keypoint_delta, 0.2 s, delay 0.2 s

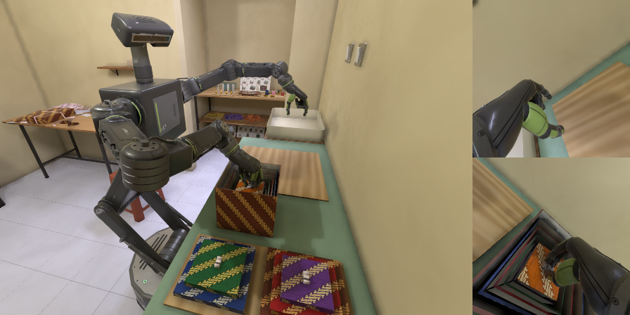R 49 442 626, 3 100 -5, 98 -4 -21, 9, tips 15 35 125, 23 59 125, 6 59 125, -9 41 59, -21 38 54. L 303 302 1037, 1 100 0, -97 1 25, 43, tips 15 -7 125, 15 -86 126, 6 -44 75, -10 -40 66, -21 -39 60. Base. Camera 581, 0 47 88, 100 0 0

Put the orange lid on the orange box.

R499508501509501497491501501t502516494i499493498m499492497r500500499l500500500 L500500500504500499496500501i500500500m500500500r500500500l500500500 B500500500
